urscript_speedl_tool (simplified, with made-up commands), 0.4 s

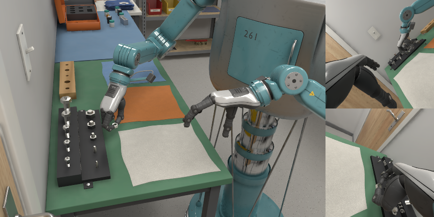R -130 561 775, 0 100 1, -47 1 -88, 4, tips 18 33 106, 19 60 108, 7 44 65. L 128 447 632, -41 91 -6, 90 42 15, 96, tips 15 12 123, 21 -106 124, 4 -106 125. Base. Camera 1430, 2 53 85, 100 -4 0

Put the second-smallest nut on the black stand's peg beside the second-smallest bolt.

right: speedl(in_tool([-0.007, 0.072, -0.003, 0.00, 0.01, -0.35]), a=5)
right: rq_move(254)
right: set_thumb([0.000, 0.000, 0.000])
right: set_index([0.000, 0.000, 0.000])
right: set_middle([0.000, 0.000, 0.000])
left: speedl(in_tool([0.000, 0.000, 0.000, 0.00, 0.00, 0.00]), a=5)
left: rq_move(0)
left: set_thumb([0.000, 0.000, 0.000])
left: set_index([0.000, 0.000, 0.000])
left: set_middle([0.000, 0.000, 0.000])
set_base([0.000, 0.000, 0.000])
